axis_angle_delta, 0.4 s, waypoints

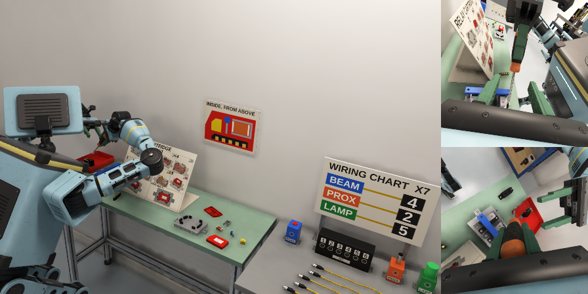R 447 1 264, -1 67 -74, 33 70 63, 29. L 471 93 266, -31 -86 -41, -95 25 20, 54. Base. Camera -694 -1318 979, 81 44 -40, 50 -86 6

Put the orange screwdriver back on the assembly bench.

right position: 0.0 -0.1 -0.1; rotation: -0.79 -0.14 -0.60 0.6; gripper: 0.0
left position: -1.2 -3.0 -1.1; rotation: -0.25 0.93 0.27 2.3
base: 0.0 0.0 0.0
